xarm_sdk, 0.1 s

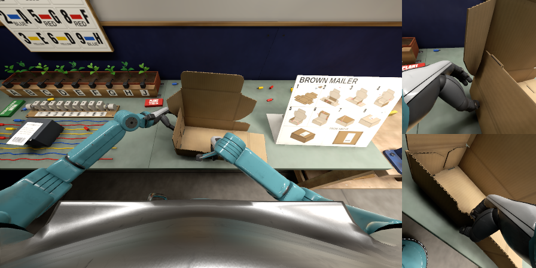R 336 -56 19, -17 4 -99, 99 1 -17, 0, tips 17 30 123, 21 42 122, 4 41 121. L 477 104 63, -10 -73 -68, -99 8 6, 49, tips 10 -15 124, 21 -79 125, 4 -81 125. Base. Head 0 57. Camera 94 1 566, 54 0 -84, 0 -100 0
right.set_servo_cartesian([335.9, -56.0, 19.2, -170.5, -2.3, 90.0])
right.set_gripper_position(0)
right.move_thumb(16.6, 29.9, 122.9)
right.move_index(20.6, 41.6, 122.3)
right.move_middle(4.4, 40.7, 121.1)
left.set_servo_cartesian([477.1, 103.7, 63.0, 174.8, -47.0, -90.7])
left.set_gripper_position(436)
left.move_thumb(10.3, -15.4, 124.0)
left.move_index(21.0, -78.7, 125.2)
left.move_middle(4.0, -80.6, 125.1)
base.move(0.0, 0.0, 0.0)
head.move(0.1, 57.2)

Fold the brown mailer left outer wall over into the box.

right.set_servo_cartesian([332.2, -56.1, 9.7, -170.0, -2.0, 90.2])
right.move_thumb(19.9, 65.5, 106.7)
right.move_index(16.7, 21.1, 108.6)
right.move_middle(5.8, 35.1, 117.6)
left.set_servo_cartesian([461.6, 103.6, 63.6, 178.7, -47.3, -86.9])
left.set_gripper_position(457)
left.move_thumb(21.8, -12.8, 125.0)
left.move_index(21.0, -78.2, 125.1)
left.move_middle(4.0, -80.4, 125.0)
base.move(0.2, 0.0, 0.0)
